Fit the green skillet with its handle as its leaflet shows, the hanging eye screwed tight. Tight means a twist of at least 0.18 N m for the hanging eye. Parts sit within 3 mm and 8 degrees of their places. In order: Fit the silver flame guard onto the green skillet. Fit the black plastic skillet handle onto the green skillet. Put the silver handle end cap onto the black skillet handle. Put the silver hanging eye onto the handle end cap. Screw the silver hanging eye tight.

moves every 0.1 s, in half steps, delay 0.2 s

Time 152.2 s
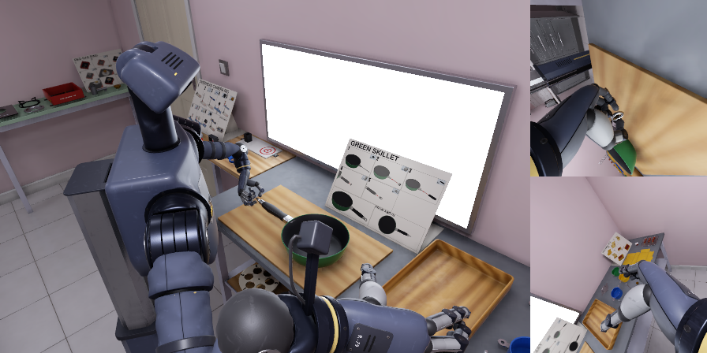C532 R534593331551538577580512441096t515488623i521606624m504606625r487607622l472604602e462648307 L477720565574555461567449554009t517470606i517435608m506456574r490460566l478461559e401648553

L505498493t500498500i500502499
L509498488t500495500i501506500
L511496491
L510496497502500499500i501505500
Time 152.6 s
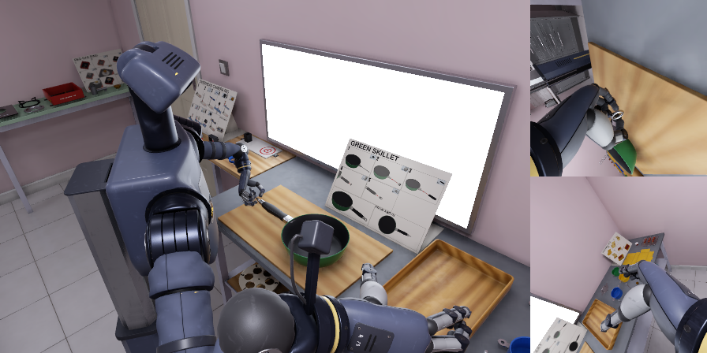C532 R534593331551538577580512441096t515488623i521606624m504606625r487607622l472604602e462648307 L478720564574555461567449554008t517469606i518436608m506456574r490460566l478461559e401648553

L505496501506502490500i500506499
L503496501511506475500t500499500i500505500
L499498498523512448500t500498500i500505500
L494500497535520424500t500497500i501505500
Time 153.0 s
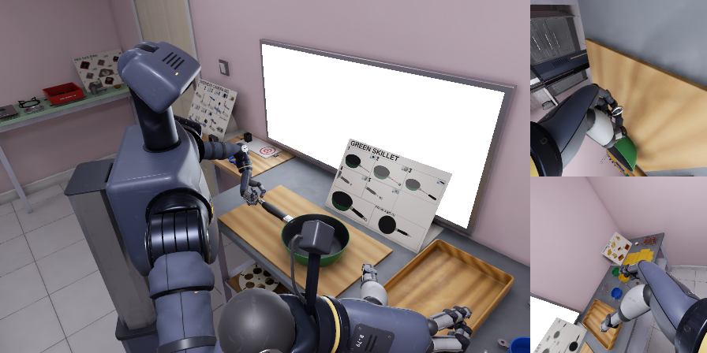C532 R534593331551538577580512441096t515488623i521606624m504606625r487607622l472604602e462648307 L480719564578550462563441550000t517465606i519444608m506457574r490460566l478461559e398649552

L489500497545528414500t500497500
L492500498551534413500t500497500
L494504497557538414500t500496500
L496506498561542418500t500496500
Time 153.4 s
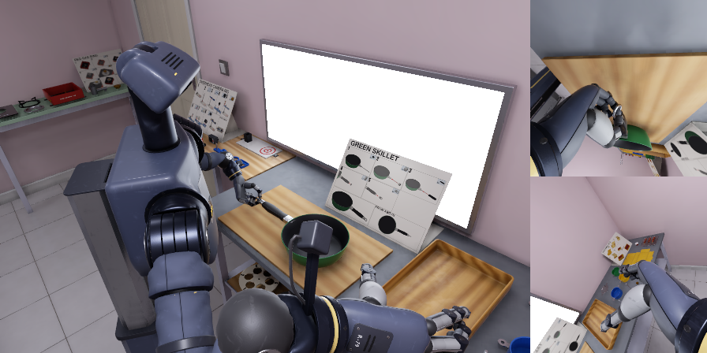C532 R534593331551538577580512441096t515488623i521606624m504606625r487607622l472604602e462648307 L479717563588517456528407522000t517462606i519448608m506457574r490460566l478461559e388656540

L497506499570546425500t500499499i500503498
L497506499578550432500t501496496i501507496m500500498r500500498l501499499
L497506499586546437500t501493494i502509494m501500497r500500497l501500497
L497504499592540440500t501494496i502507496
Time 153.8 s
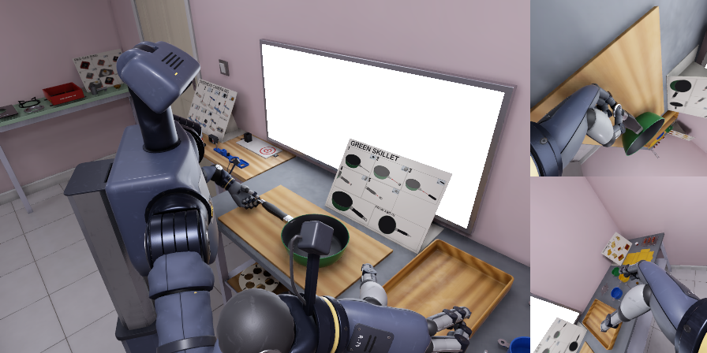C532 R534593331551538577580512441096t515488623i521606624m504606625r487607622l472604602e462648307 L477718561569497428464412470000t518460606i519449608m506457574r490460565l479461559e392670526

L497504499596530442500t500496497i501504497m500500497r500500497l501500497
L500504500599522443500t500495498m500500497r500500497
L500502500603512446500t500494497i499505497m500500497l501499498
L503502501606504448500t501493497i500506497m500500497r500500497l500500498
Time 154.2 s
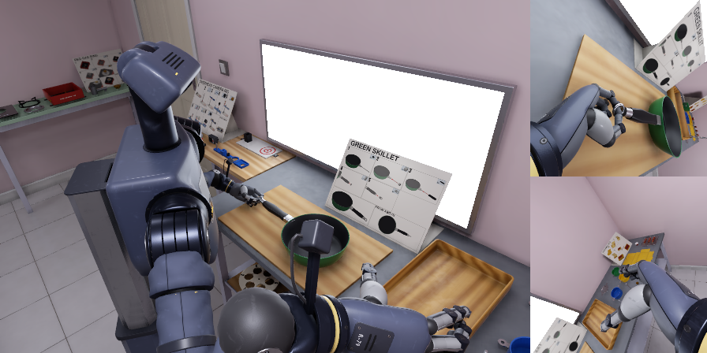C532 R534593331551538577580512441096t515488623i521606624m504606625r487607622l472604602e462648307 L476720561555521419429461442000t518460606i521450607m506457570r490460562l479461556e396675521

L501502502606494451500t502492496i502508496m500500497l500500498
L504500502603484450500t502491494i502509494m500500497r500499497l500500498
L501500502587480459500t502489493i502510493m500500497l500499498
L500500500567478468500i502510493r500499498
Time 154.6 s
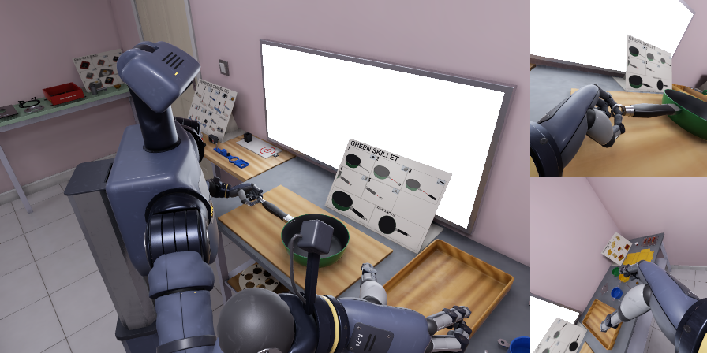C532 R534593331551538577580512441096t515488623i521606624m504606625r487607622l472604602e462648307 L477722563572553456432546444000t517460606i519450607m507456566r490460559l479460553e403684503

L500500500540486482500t502489494i502509494m500499498r500499499l500499499
Lt501491495i501507495r500499499l500499499
L500500500502500499500t501495497i501504497m500499499
Lr499499499l500499499
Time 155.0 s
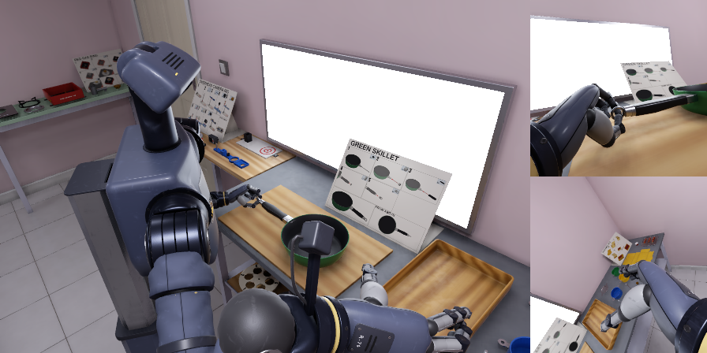C532 R534593331551538577580512441096t515488623i521606624m504606625r487607622l472604602e462648307 L478722564583552481446572457000t517460606i520450607m507456563r490458557l478459551e409687495

Lr499499499
hold
hold
L500498500490506506500t500497498i499502498m500500502r500500501l500501501
L501498502473512513500t500504500i499495500m500501506r501503503l501503503
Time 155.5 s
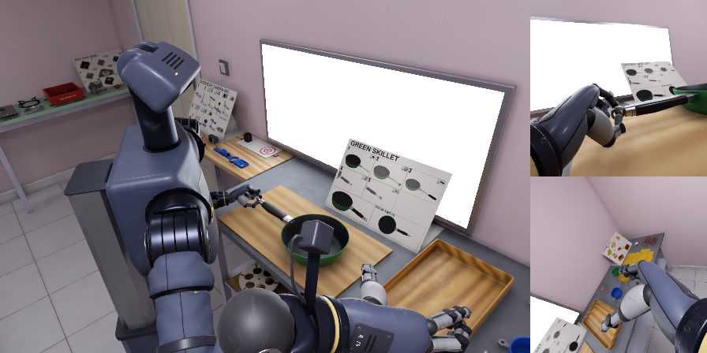C532 R534593331551538577580512441096t515488623i521606624m504606625r487607622l472604602e462648307 L478722564584552481446572456000t518460606i521450607m507455563r490457556l478458551e409687495

L504496502453516522500t500509501i498488501m500503508r500502506l501502507
L502498503436518532500t500510502i498487501m500501505r500501508l501502507
L498500508419516540500m500500506r500500507e459468577
L493502511408512544500t500503500i499496500l500500503
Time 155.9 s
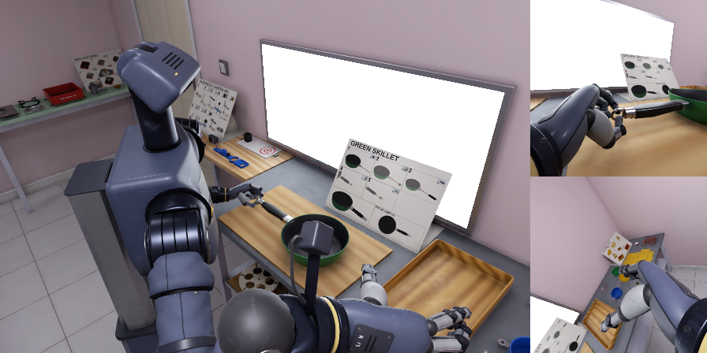C532 R534593331551538577580512441096t515488623i521606624m504606625r487607622l472604602e462648307 L478721563572553455431546444004t518467607i519440608m507458570r490460562l479461557e404684504

L487502514401504548500
L486502515398494552500
L488500511400486555500
L492498507402478559500
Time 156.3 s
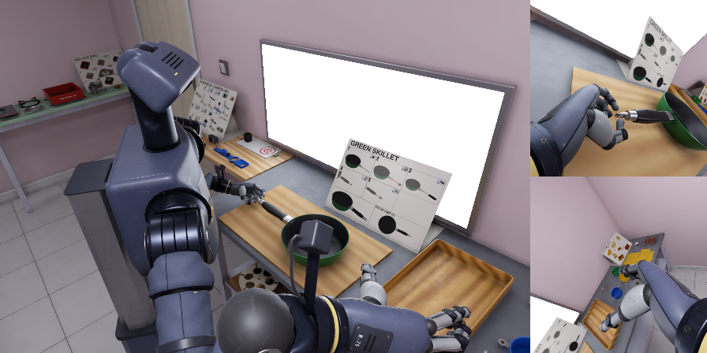C532 R534593331551538577580512441096t515488623i521606624m504606625r487607622l472604602e462648307 L475721565555533424423484438009t518470607i518436608m507457574r490460566l478461559e399678517

L495498503405468559500
L497498499409460559500
L498496497417454564500e461468516
L501496497424450572500
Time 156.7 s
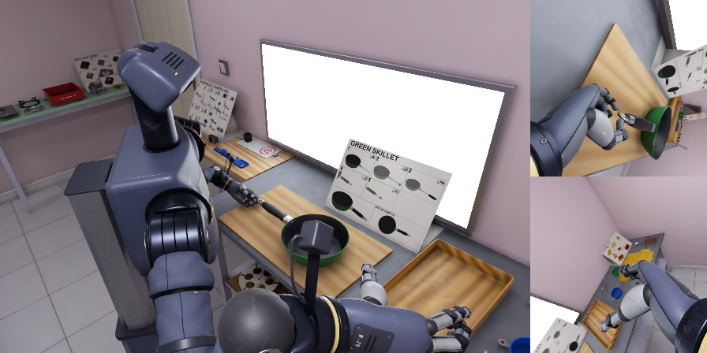C532 R534593331551538577580512441096t515488623i521606624m504606625r487607622l472604602e462648307 L474720566567497426461414468009t518470607i518436608m507457574r490460566l478461559e395670528

L501496497431452577500
L501496497437456583500
L505494497442460589500
L510496494447464593500
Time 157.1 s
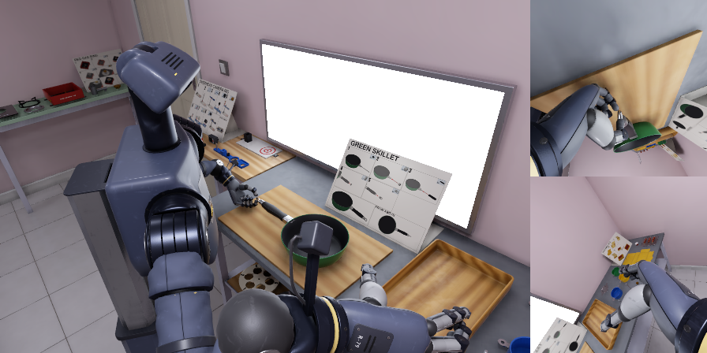C532 R534593331551538577580512441096t515488623i521606624m504606625r487607622l472604602e462648307 L475719566588510453519403514009t518470607i518436608m507457574r490460566l478461559e387660536

L510498494456472588500
L510498494464480574500
L506496499479488547500
L503498501492494518500
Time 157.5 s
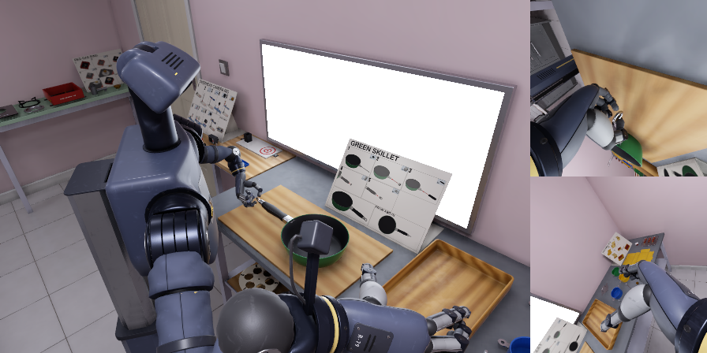C532 R534593331551538577580512441096t515488623i521606624m504606625r487607622l472604602e462648307 L477720565577550461563441550009t518470607i518436608m507457574r490460566l478461559e397649551

hold
L497500499500500500500
L500498500
hold
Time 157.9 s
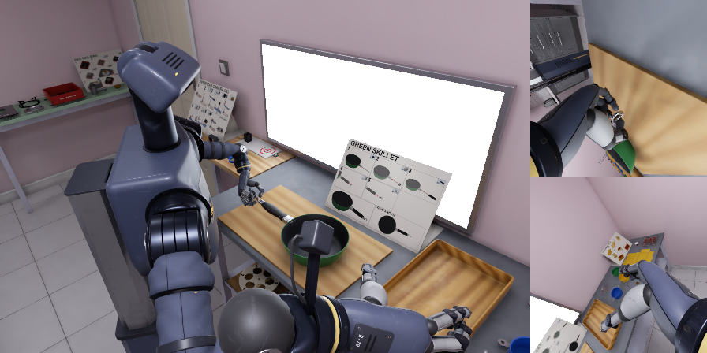C532 R534593331551538577580512441096t515488623i521606624m504606625r487607622l472604602e462648307 L477720565574555462566448554009t518470607i518436608m507457574r490460566l478461559e400648553

hold
hold
L506500494t500495500i501505500
L510498490
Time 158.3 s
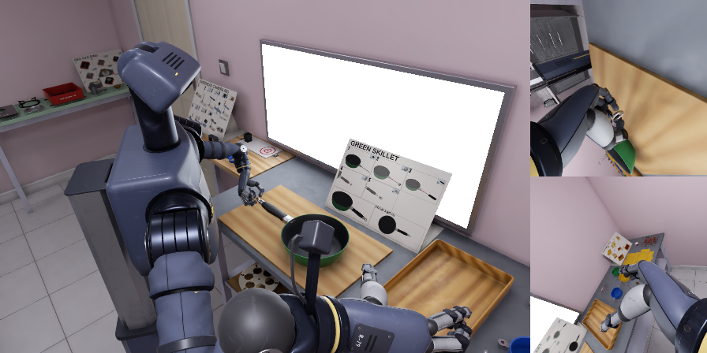C532 R534593331551538577580512441096t515488623i521606624m504606625r487607622l472604602e462648307 L477720565574555461567448554009t518470607i518436608m507457574r490460566l478461559e400648553

L511496491i501505500
L510496497501502497500i500505500
L508496502505504488500i500505500
L504496502511506475500t500499500i500505500
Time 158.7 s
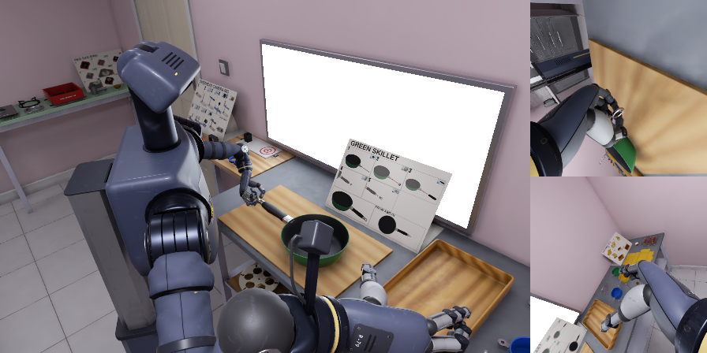C532 R534593331551538577580512441096t515488623i521606624m504606625r487607622l472604602e462648307 L479719563574555461567448553001t518465607i519441608m507457574r490460566l478461559e401648553

L497498499522512450500t500498500i501505500
L493500495533520425500t500497500i501504500
L491500496545528414500t500496500
L492500498553532412500t500496500
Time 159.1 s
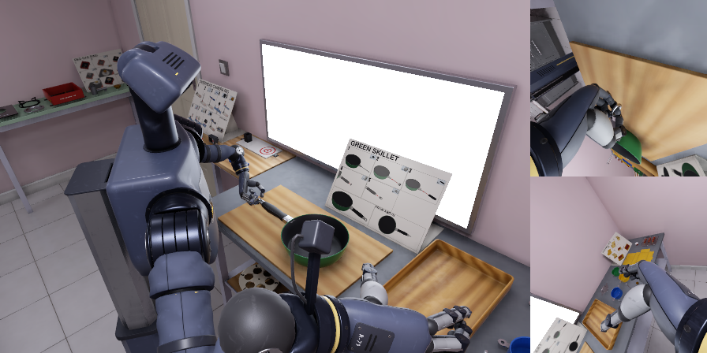C532 R534593331551538577580512441096t515488623i521606624m504606625r487607622l472604602e462648307 L480718563584538461553426541000t518464607i519447608m507457574r490460566l478461559e395650549

L493504500557538414500t500496499
L495506499561544418500t500499499i500502499
L497506499570548425500t501496496i501506496m500500498r500500498l501500499
L497506499577548430500t501495497i501507496m500500497r500500497l501500497
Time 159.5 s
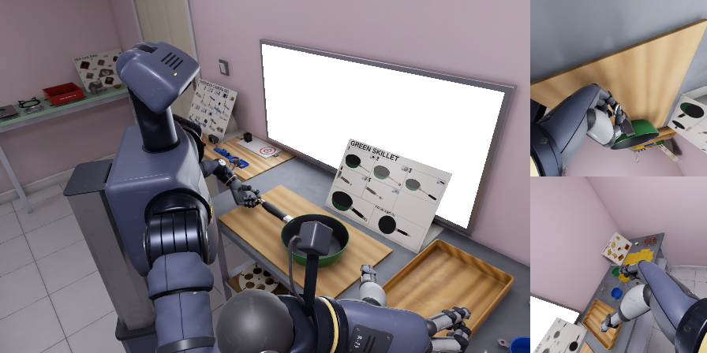C532 R534593331551538577580512441096t515488623i521606624m504606625r487607622l472604602e462648307 L478717562581498442492401493000t518460607i519448609m507457574r490460566l478461559e388666529

L497504499585546435500i501505497m500500497
L497504499592540440500t500496498m500500497r500500497l501500497
L499504498596530442500t500495498i501505497m500500497r500500497l501500498
L499504498599522443500t500494497i501506496m500500497l500500498
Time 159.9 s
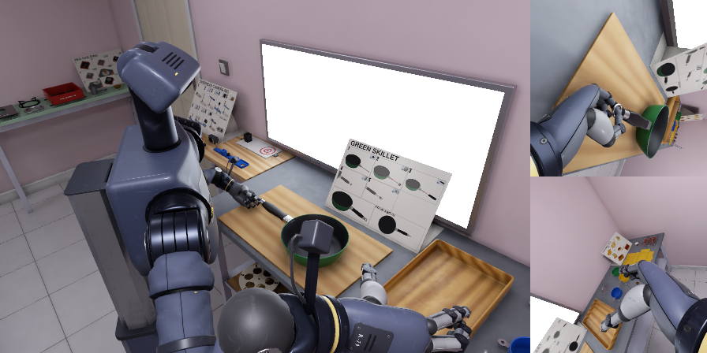C532 R534593331551538577580512441096t515488623i521606624m504606625r487607622l472604602e462648307 L476719561558508419441436451000t518460606i520449608m507457571r490460563l479461556e395673523

L500502500603512446500t501493496i501508495m500500497r500500497l500500498
L503502501606504448500t501492495i501509494m500500497l500500498
L503502501606494451500t501491495i501510494m500500497r500499497l500499498
L503500501603484450500t501490494i501511493m500500497l500499498
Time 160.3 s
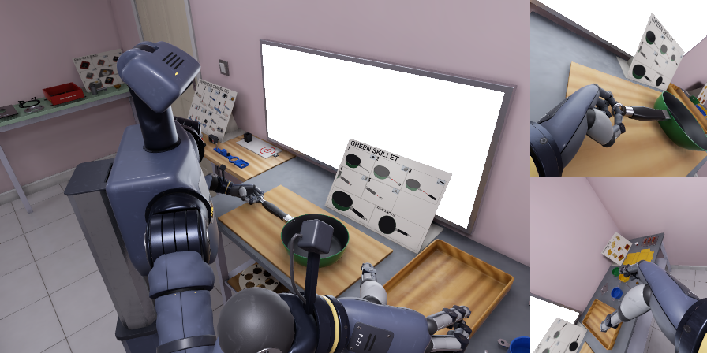C532 R534593331551538577580512441096t515488623i521606624m504606625r487607622l472604602e462648307 L476721562560544433423509437000t518460606i520449608m507457567r490460559l479461554e399680512

L503500501587480459500t501489493i501511492
L502502499567480468500m500499498r499499498l500499499
L500502500540486482500t502489494i502510493l500499499
Lt501491496i501508495m500499499
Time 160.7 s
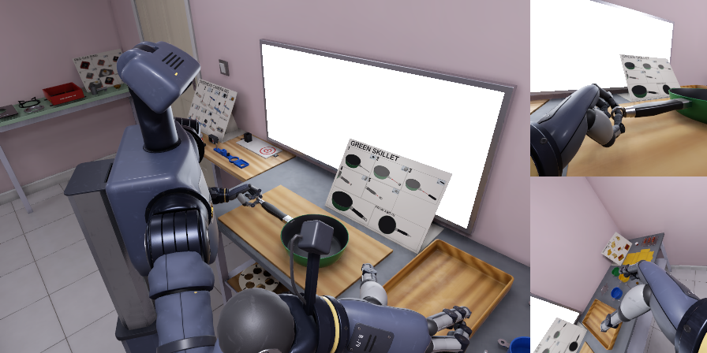C532 R534593331551538577580512441096t515488623i521606624m504606625r487607622l472604602e462648307 L478722564581553475442567454000t517459606i520450608m507456564r490459557l479460552e408686497

Lt501495498i501504497m500499499r500498499l500499499
hold
hold
hold
